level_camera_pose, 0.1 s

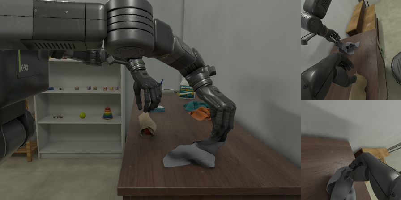R 203 218 671, -1 100 0, 73 1 -68, 0, tips 15 42 125, 21 54 126, 3 50 125, -13 47 122, -28 49 109. L -23 191 867, 0 100 0, -61 0 79, 24, tips 15 -27 124, 21 -66 125, 4 -66 125, -12 -67 121, -28 -69 109. Base. Camera 1108, 0 18 98, 100 -1 0
R551555418499600500573501432000t500500500i500500500m500500500r500500500l500500500 L494548467500600500439500579024t500500500i500500500m500500500r500500500l500500500 B500500500

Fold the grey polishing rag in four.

R557558418500600500573500432000t502522491i499485494m501494497l500501500
